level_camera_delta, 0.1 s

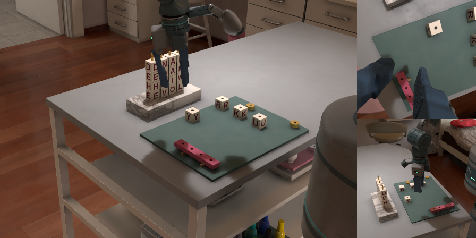R 21 512 1164, 13 99 2, 99 -14 10, 33. Base. Camera 679, 1 47 88, 100 -2 0

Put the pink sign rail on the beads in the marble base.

R522524455501470495500 B500500500
